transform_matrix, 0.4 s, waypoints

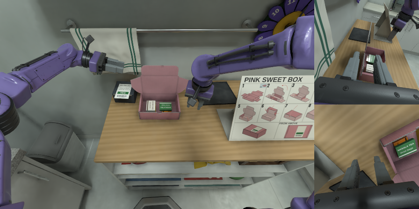R 500 -189 991, 11 -5 -99, 38 93 0, 34. L 658 131 1089, 0 -95 -31, -100 -1 2, 33. Base. Camera 128 -5 1441, 65 -3 -76, -5 -100 0
right matrix: -0.920 0.376 0.112 0.500 0.374 0.927 -0.045 -0.189 -0.121 0.000 -0.993 0.991; gripper: 0.034
left matrix: 0.018 -1.000 0.000 0.658 -0.306 -0.006 -0.952 0.131 0.952 0.017 -0.307 1.089; gripper: 0.033
base: 0.000 0.000 0.000

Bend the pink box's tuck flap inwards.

right matrix: -0.920 0.376 0.112 0.500 0.374 0.926 -0.047 -0.188 -0.122 -0.001 -0.993 0.991
left matrix: 0.018 -1.000 0.001 0.658 -0.306 -0.007 -0.952 0.132 0.952 0.017 -0.306 1.089
base: 0.000 0.000 -0.073
